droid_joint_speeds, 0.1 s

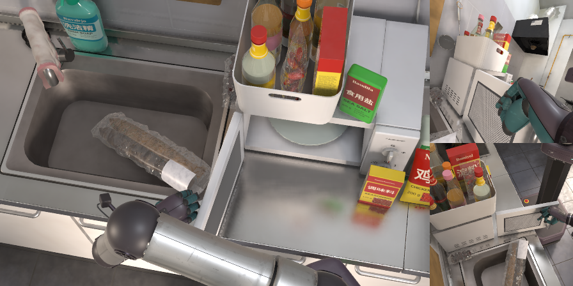R joints -37 74 -2 85 126 -89 3, 476 43 975, 24 -67 -70, -27 -74 61, 0, tips 21 44 80, 18 47 124, 6 44 74, -10 40 66, -22 39 60. Torso joints 860. Camera -64 231 2476, 37 -19 -91, -56 -83 -6

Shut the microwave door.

[-0.05, -0.13, -0.02, 0.78, -0.19, 0.43, 0.51, 1.00, 0.000, 0.000, 0.000, 0.000, 0.000, 0.000, 0.000, 0.000, 0.000, 0.000, 0.000, 0.000, 0.000, 0.000, 0.000, 0.000]
